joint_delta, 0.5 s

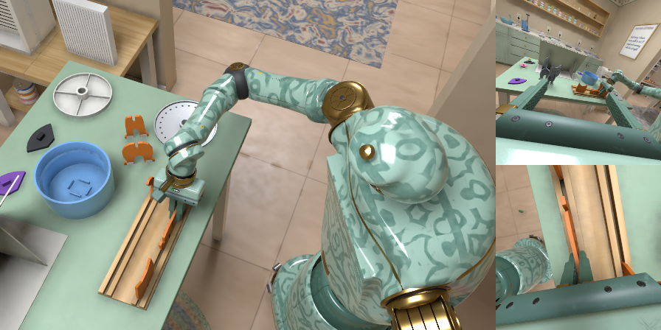R joints 72 46 -62 114 -140 102 -34, 510 -160 42, 14 27 -95, 89 -46 0, 5. L joints -13 34 75 137 -79 86 -50, 335 368 287, 74 -67 -7, -66 -74 13, 110. Torso joints 206. Base. Camera 515 379 1112, -16 -52 -84, -98 17 9

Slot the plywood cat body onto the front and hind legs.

R568521515498553553452495 B500500500
